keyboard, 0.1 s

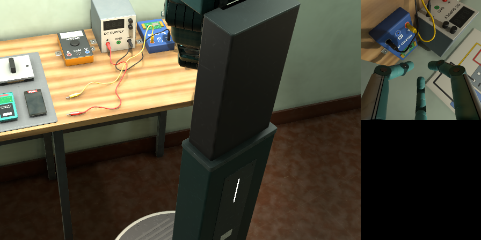R 53 1166 1724, -66 48 57, -41 -87 26, 35, tips 0 -26 152, 22 13 152, -22 13 152. Base. Camera 1311, 5 70 71, 100 -8 0

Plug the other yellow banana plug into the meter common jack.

> a15 r7 s6 k2 e5 j6
